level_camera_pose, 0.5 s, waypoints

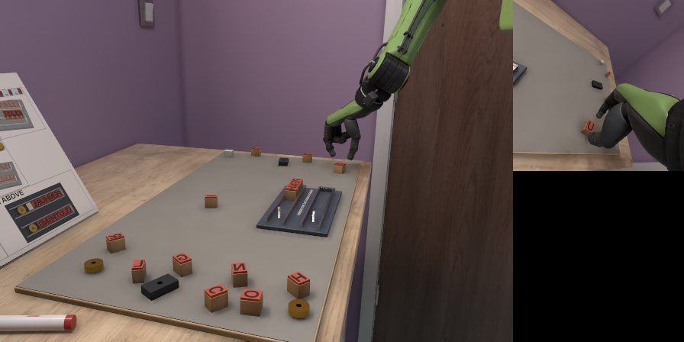R 208 259 1009, 8 99 10, -77 0 63, 19, tips 15 23 124, 15 71 126, 6 43 74, -10 40 66. Base. Camera 320, 0 29 96, 100 0 0
R552565502508599510423500563019t500500500i500500500m500500500r500500500 B500500500

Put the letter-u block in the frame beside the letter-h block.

R551571503500600499421501562011t500505500i500494500m500501500r500500499
